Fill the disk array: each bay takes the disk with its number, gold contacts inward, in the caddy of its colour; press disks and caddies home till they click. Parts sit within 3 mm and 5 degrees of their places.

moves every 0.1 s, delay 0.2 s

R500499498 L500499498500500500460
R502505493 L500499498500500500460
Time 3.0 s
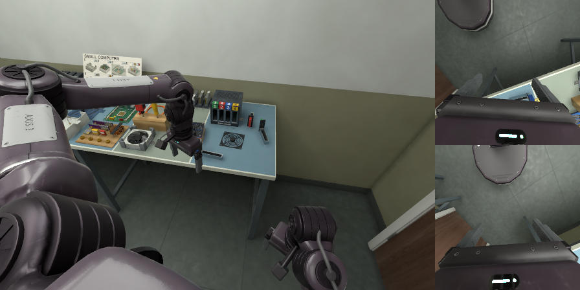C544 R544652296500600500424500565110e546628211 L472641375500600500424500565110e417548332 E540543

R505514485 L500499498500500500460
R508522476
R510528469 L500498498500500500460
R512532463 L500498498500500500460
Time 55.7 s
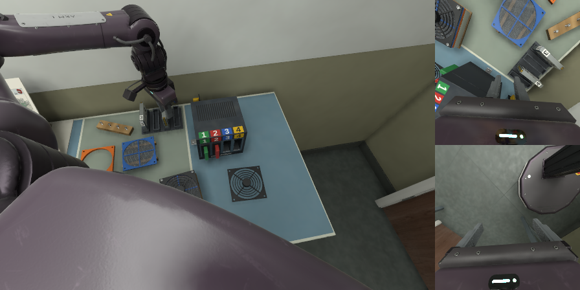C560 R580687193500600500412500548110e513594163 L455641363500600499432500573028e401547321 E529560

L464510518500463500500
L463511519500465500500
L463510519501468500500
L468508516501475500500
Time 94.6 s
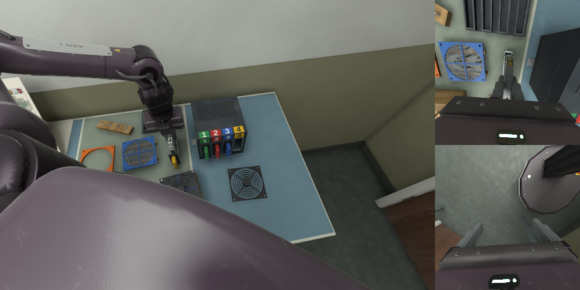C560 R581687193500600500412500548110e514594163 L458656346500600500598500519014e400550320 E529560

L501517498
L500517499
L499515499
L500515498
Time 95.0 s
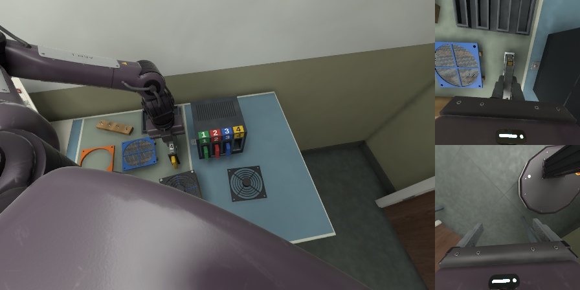C560 R580687193500600500412500548110e513594163 L458665346500600501598500519014e402552322 E529560

L499516498
hold
hold
L500495498
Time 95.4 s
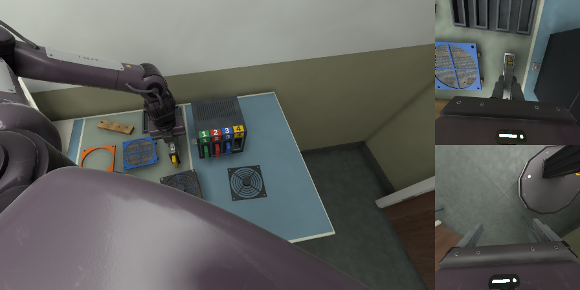C560 R580687193500600500412500548110e513594164 L458666348500600501598500519015e404553325 E529560

L501474498
L505455499
L508448494
L513447490
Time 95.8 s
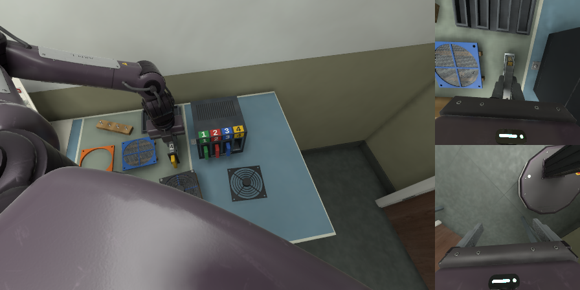C560 R580686192500600500412500548110e513594162 L458662346500600501598500519014e401552320 E529560

L518449489
L525455488
L532460485e517484515
L537466481e527476520
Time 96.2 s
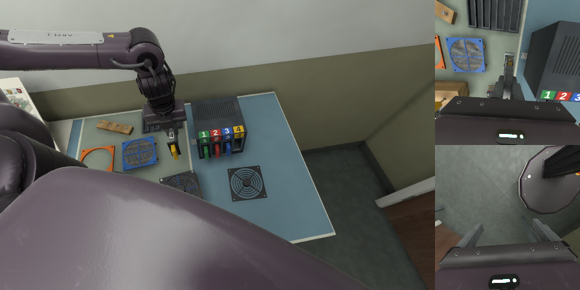C560 R580686193500600500412500548110e513594163 L463640344500600501598500519014e399548319 E529560

L541472479e535469522
L544479477499501500500e542464521
L545483476e545466518
L546488477e548475516
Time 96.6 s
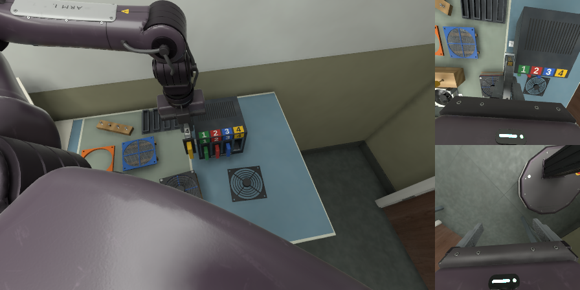C560 R580687192500600500412500548110e513594162 L479626336500600501598500519014e409539326 E529560

L546493477e550484514
L547499478
L547505480
L541519485
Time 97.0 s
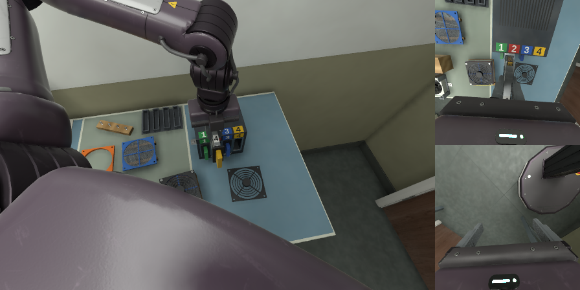C560 R580687193500600500412500548110e513594163 L499621326499600500598501518014e430527334 E529560

L534532491
L520542499500501499500
L508547506
L500550510
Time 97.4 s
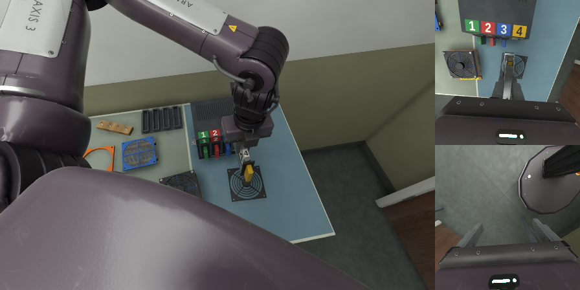C560 R580687193500600500412500548110e512594163 L515627320499600500598501518014e452530338 E529560

L498549511
L497540509501500500500
L498529507
L498514504
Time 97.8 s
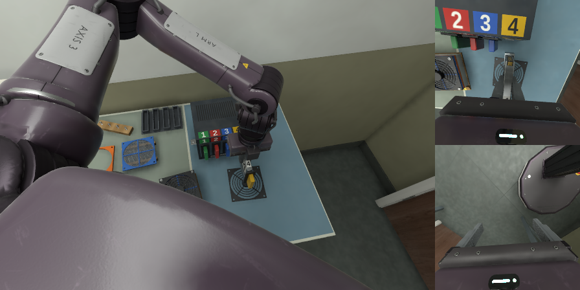C560 R580687192500600500412500548110e513593162 L520651323500600500598500518014e459543339 E529560

L498503501
hold
hold
hold
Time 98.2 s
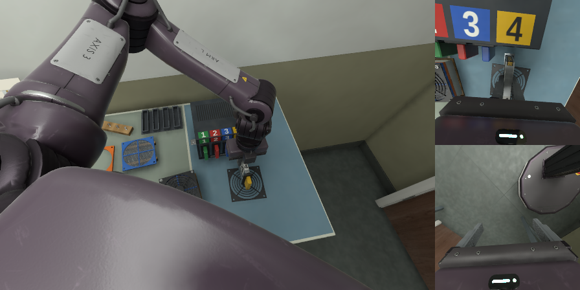C560 R580687192500600500412500548110e512593163 L519659325500600501598500518014e460548340 E529560

hold
L499499500
hold
L499499500
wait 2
L497499506
L496498514
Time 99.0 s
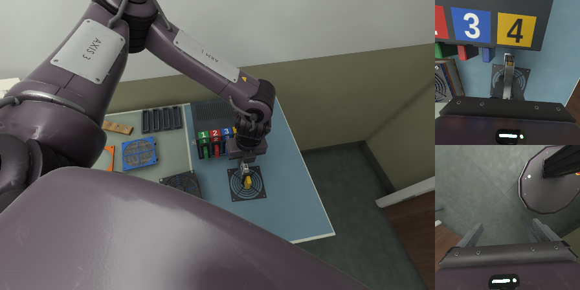C560 R580687192500600500412500548110e512593163 L519659325500600501598500518014e460548340 E529560

L495498518
L495499519
L495499522
L495498523
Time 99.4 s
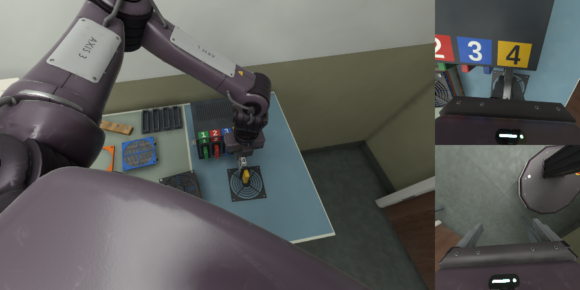C560 R580687192500600500412500548110e512593163 L518659331500600500598500518014e458547340 E529560

L497498514
hold
L499498499
hold
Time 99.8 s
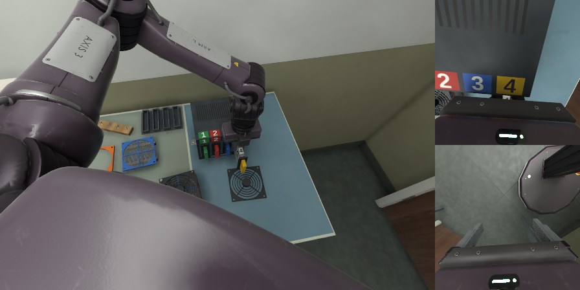C560 R580687192500600500412500548110e513593162 L516659339500600500598500518014e456547340 E529560

hold
hold
L499500499500500500510
L499500499500500500508
hold
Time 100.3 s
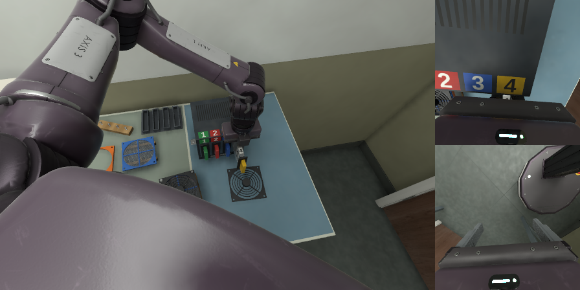C560 R580687192500600500412500548110e512593162 L516659339500600501598500518014e455547340 E529560

hold
hold
hold
L497491495
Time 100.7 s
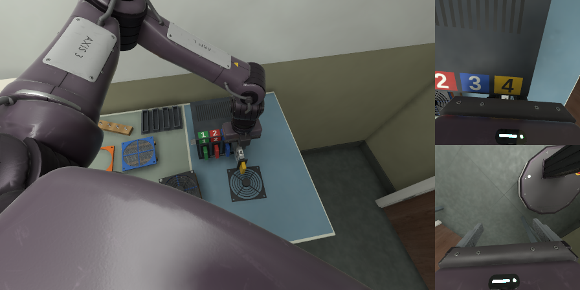C560 R580687192500600500412500548110e512593162 L517659339500600501598500517022e455547340 E529560

L499477489
L502470479500500500500e499484499
L505475469e504486499
L508487461e511494499
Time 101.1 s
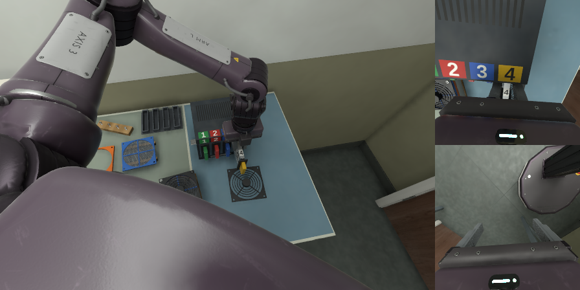C560 R580687192500600500412500548110e512593162 L517654337500600501598500518022e454545340 E529560

L508500456e517503499
L506518464e520514499
L503538481e519524499
L499538500
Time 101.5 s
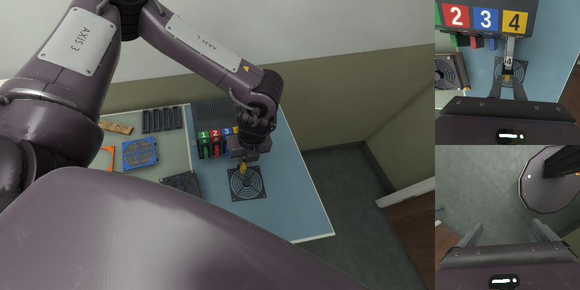C560 R580687193500600500412500548110e512593163 L520649319500600501598500517022e459542340 E529560

L495519517
L493502528
L492496533
L493496535500500500493
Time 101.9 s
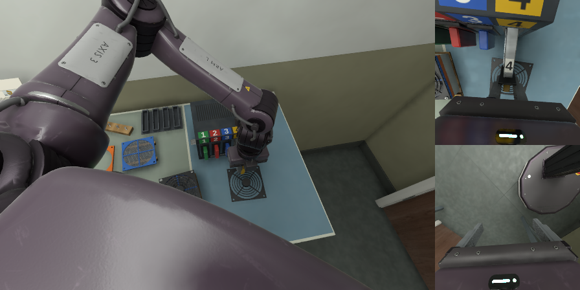C560 R580687192500600500412500548110e512594163 L520662320499600501598500517022e463550339 E529560

L494497533
L495499527
L495499521
L495499518501500500490
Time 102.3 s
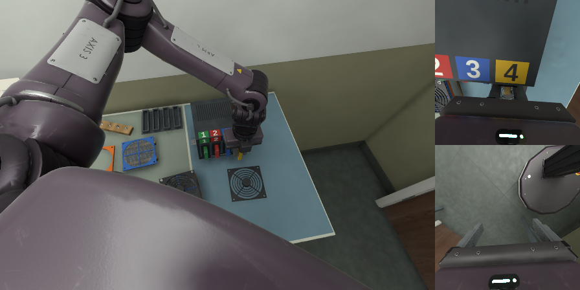C560 R580687192500600500412500548110e513594163 L517660336500600500598500518022e458548340 E529560

L496499518501500499490
L496499521501499500487
L496499521
hold
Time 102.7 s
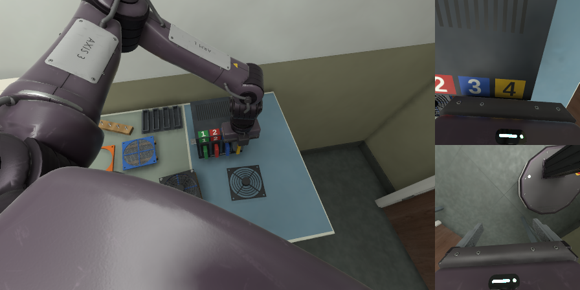C560 R580687194500600500412500548110e512594165 L516660341500600499599500517012e456548342 E529560

hold
hold
L498499510
L499499500e501495500
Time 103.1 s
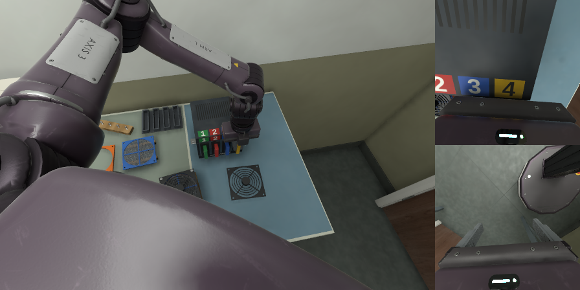C560 R580687194500600500412500548110e512594165 L516660342499600499599501517011e456548342 E529560

L500499497
L500499496
hold
hold
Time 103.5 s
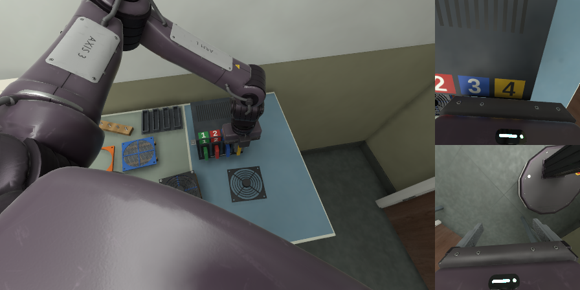C560 R580687193500600500412500548110e512593162 L516660339499600499599501517011e457547340 E529560

hold
hold
L500499496501500499510
L500499496501500499506
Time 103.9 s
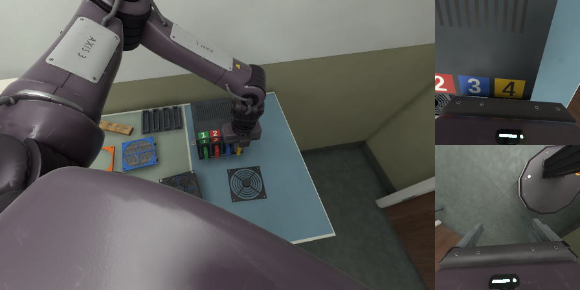C560 R580687192500600500412500548110e512593162 L517660339499600499598501517011e457547340 E529560

hold
hold
hold
hold
L500498499
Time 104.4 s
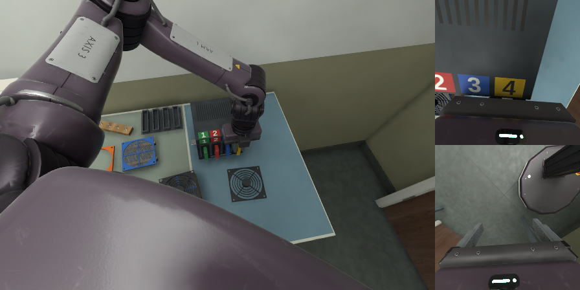C560 R580687192500600500412500548110e512593162 L517660338499600499598501517016e457547340 E529560

L500490498
L500480495501500500511
L498469491
L495462488
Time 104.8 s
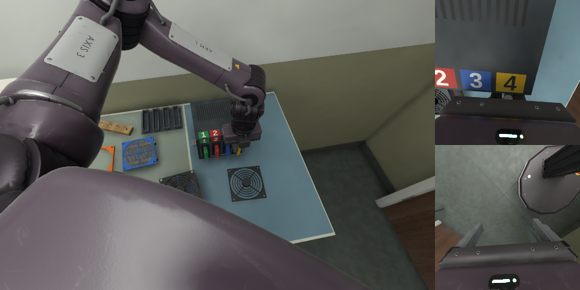C560 R580687192500600500412500548110e512594163 L517659338500600500598500517017e456546340 E529560

L492459484
L488461481
L488468484e485481496
L490477489
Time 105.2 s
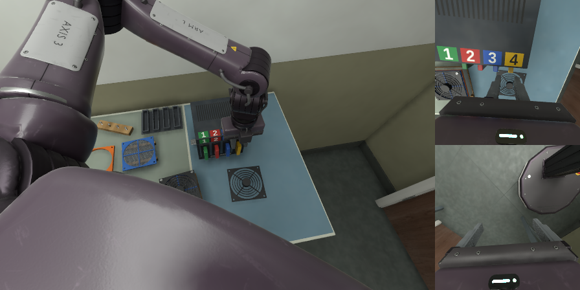C560 R580687192500600500412500548110e512593163 L515643333500600501598500517028e451538339 E529560

L494488494
hold
hold
hold
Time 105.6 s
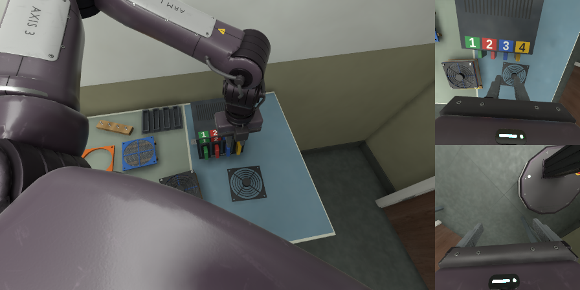C560 R580687193500600500412500548110e513594163 L511632328500600501598500517028e445532338 E529560

hold
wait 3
L500500499
hold
hold
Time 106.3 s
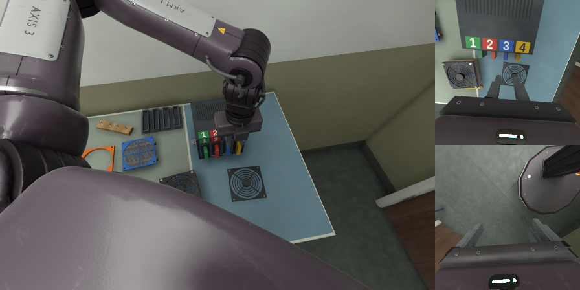C560 R580687192500600500412500548110e513594163 L511633328500600501598500517028e445532338 E529560

hold
L499499499
hold
hold
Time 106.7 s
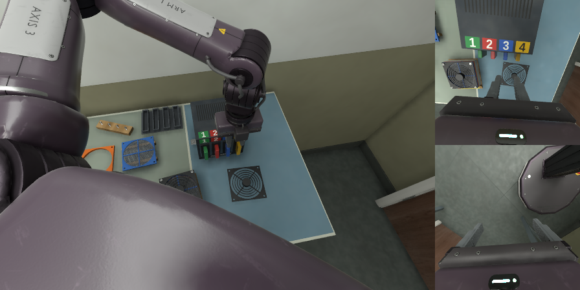C560 R580687192500600500412500548110e513594163 L511633328500600501598500517028e446532338 E529560

hold
hold
hold
hold
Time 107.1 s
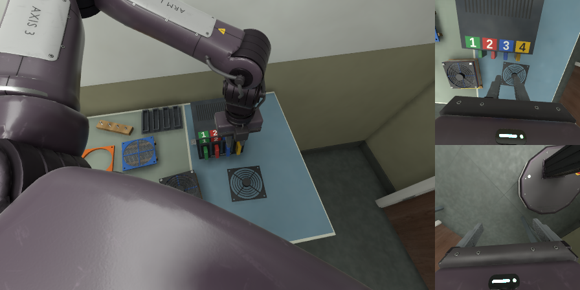C560 R580687192500600500412500548110e513594163 L511633328500600501598500517028e445532338 E529560

done
